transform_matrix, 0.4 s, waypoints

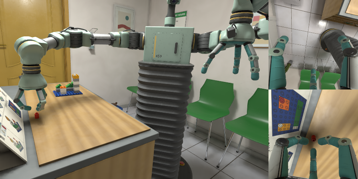R 564 -488 47, 0 0 -100, -64 77 1, 28, tips 0 -22 133, 19 11 133, -19 11 132. L 481 226 250, 0 0 -100, 0 -100 0, 142, tips 0 82 147, 71 -41 147, -71 -41 147. Base. Camera 1067 27 298, -95 -21 -23, -22 97 6
right matrix: -0.769 -0.639 -0.004 0.564 -0.639 0.769 0.004 -0.488 0.000 0.005 -1.000 0.047; gripper: 0.028; thumb: 0.000 -0.022 0.133; index: 0.019 0.011 0.133; middle: -0.019 0.011 0.132
left matrix: 1.000 0.000 -0.001 0.481 0.000 -1.000 0.001 0.226 -0.001 -0.001 -1.000 0.250; gripper: 0.142; thumb: 0.000 0.082 0.147; index: 0.071 -0.041 0.147; middle: -0.071 -0.041 0.147
base: 0.000 0.000 0.000

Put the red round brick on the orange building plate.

right matrix: -0.769 -0.639 -0.002 0.562 -0.639 0.769 0.002 -0.488 0.000 0.003 -1.000 0.016; index: 0.020 0.011 0.133
left matrix: 1.000 0.000 -0.002 0.481 0.000 -1.000 -0.001 0.227 -0.002 0.001 -1.000 0.250
